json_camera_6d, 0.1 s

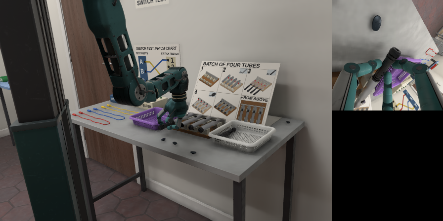R 1 56 1217, -37 62 69, -61 -73 32, 23, tips 0 -23 152, 16 9 151, -15 9 151. Base. Camera 458, -8 -95 -29
{"arm": {"position": [0.001, 0.056, 1.217], "rotation": [-0.703, 0.304, -0.644, -0.608, -0.725, 0.322], "gripper": 0.023, "thumb": [0.000, -0.023, 0.152], "index": [0.016, 0.009, 0.151], "middle": [-0.015, 0.009, 0.151]}, "base": [0.000, 0.000, 0.000]}

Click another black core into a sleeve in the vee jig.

{"arm": {"position": [0.009, 0.053, 1.224], "rotation": [-0.702, 0.310, -0.642, -0.614, -0.720, 0.324], "gripper": 0.009, "thumb": [0.000, -0.019, 0.151], "index": [0.015, 0.007, 0.150], "middle": [-0.014, 0.007, 0.150]}, "base": [0.000, 0.000, 0.000]}
